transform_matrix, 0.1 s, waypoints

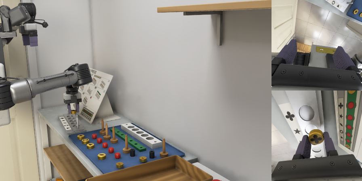R 508 99 69, 0 0 -100, 97 -26 0, 35. L 309 140 468, 0 0 -100, 0 -100 0, 94. Base. Camera -292 -1592 596, 58 78 -22, 80 -60 -3
right matrix: 0.258 0.966 0.000 0.508 0.966 -0.258 -0.005 0.099 -0.005 0.001 -1.000 0.069; gripper: 0.035
left matrix: 1.000 0.000 0.000 0.309 0.000 -1.000 0.001 0.140 0.000 -0.001 -1.000 0.468; gripper: 0.094
base: 0.000 0.000 0.000

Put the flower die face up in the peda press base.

right matrix: 0.239 0.971 -0.002 0.506 0.971 -0.239 -0.001 0.142 -0.001 -0.001 -1.000 0.053; gripper: 0.026
left matrix: 1.000 0.000 0.000 0.309 0.000 -1.000 0.000 0.140 0.000 0.000 -1.000 0.469
